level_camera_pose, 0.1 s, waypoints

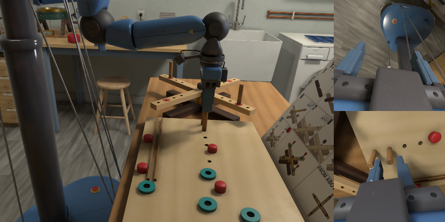R 129 326 756, 0 100 0, -4 0 -100, 30. L -285 262 1225, 0 100 0, 39 0 -92, 94. Base. Camera 438, 1 42 91, 100 -3 0
R532581439500600500496500400030 L429566556500600500539500408094 B500500500

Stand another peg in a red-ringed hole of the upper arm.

R532588439501600500496500400030 L429565556 B500499500
